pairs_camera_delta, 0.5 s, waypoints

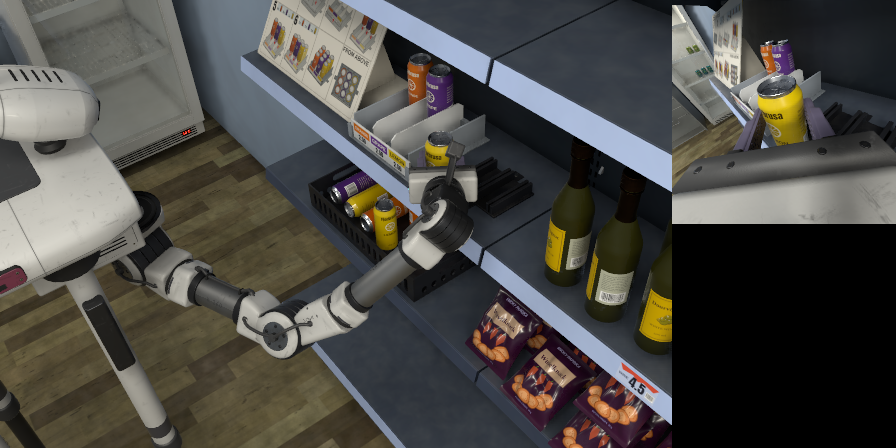R 186 -119 1286, 8 -54 83, 99 -3 -12, 52. Base. Camera 1259, -11 -73 -68

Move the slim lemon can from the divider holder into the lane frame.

position x=-14 y=-66 z=-17 rotation rx=+0.3 ry=+2.6 rz=+2.5 grip=-10 | base forward=+0 left=+0 turn_left=+0.0
